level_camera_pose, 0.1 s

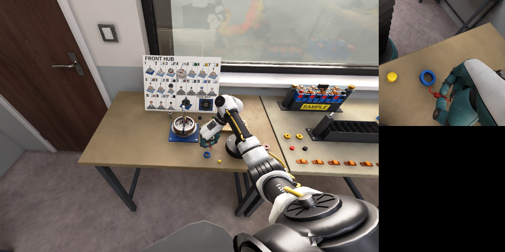R 94 639 469, 3 100 -5, -92 1 -38, 0, tips 17 35 106, 19 54 108, 7 44 68, -10 41 61, -21 40 55. Base. Head -27 46. Camera 653, 0 73 68, 100 0 0
R523660367503600495408501462000t500500500i500500500m500500500r500500500l500500500 B500500500 E500500

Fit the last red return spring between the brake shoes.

R524658367503600495407501462000t500503499i500497499m500500501
